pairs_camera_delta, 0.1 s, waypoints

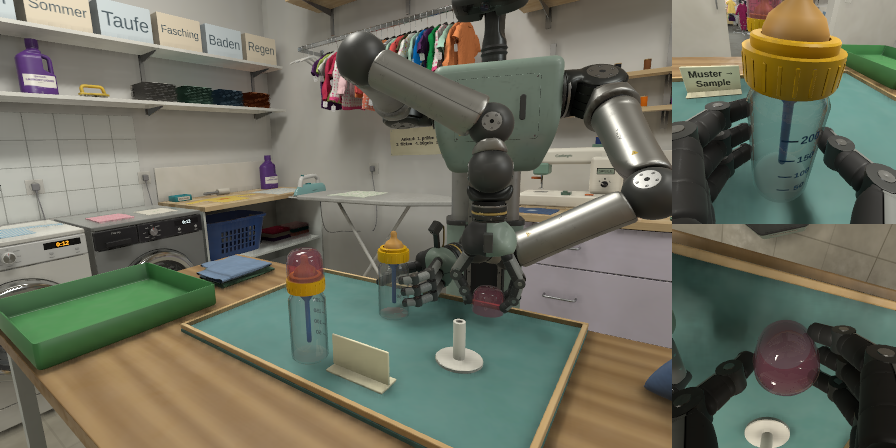R 279 136 724, 5 98 18, 93 2 -37, 51, tips 0 -33 144, 23 29 146, 0 35 147, -23 28 146. L 118 120 768, -84 30 -46, -51 -14 85, 53, tips 0 36 145, 23 -34 146, 0 -35 146, -23 -34 147. Base. Camera 337, -5 -98 -19

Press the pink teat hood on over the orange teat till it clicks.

R: position x=-12 y=-59 z=-11 rotation rx=-0.5 ry=+0.5 rz=+0.1 grip=-14 thumb thumb_x=+0 thumb_y=+10 thumb_z=-1 index index_x=+0 index_y=-3 index_z=+0 middle middle_x=+0 middle_y=-12 middle_z=-1 ring ring_x=+0 ring_y=-2 ring_z=-1 | L: position x=+0 y=+1 z=+1 rotation rx=-0.3 ry=+0.1 rz=-0.4 grip=-16 thumb thumb_x=+0 thumb_y=-32 thumb_z=-10 index index_x=+0 index_y=+18 index_z=-5 middle middle_x=+0 middle_y=+19 middle_z=-4 ring ring_x=+0 ring_y=+18 ring_z=-3 | base forward=+0 left=+1 turn_left=+0.0
